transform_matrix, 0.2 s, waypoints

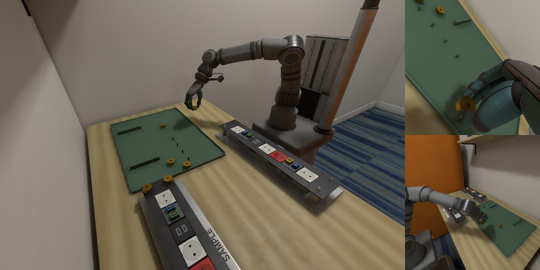R 505 -141 95, 1 -1 -100, 99 13 1, 18, tips 13 22 104, 17 52 106, 3 53 105. Base. Camera 854 552 453, -40 -73 -55, -86 50 -3
matrix: -0.126 0.992 0.013 0.505 0.992 0.126 -0.008 -0.141 -0.010 0.012 -1.000 0.095; gripper: 0.018; thumb: 0.013 0.022 0.104; index: 0.017 0.052 0.106; middle: 0.003 0.053 0.105
base: 0.000 0.000 0.000

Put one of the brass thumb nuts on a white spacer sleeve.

matrix: -0.313 0.950 -0.005 0.458 0.950 0.313 -0.004 -0.082 -0.002 -0.006 -1.000 0.092; gripper: 0.003; thumb: 0.014 0.035 0.101; index: 0.017 0.043 0.103; middle: 0.003 0.049 0.103
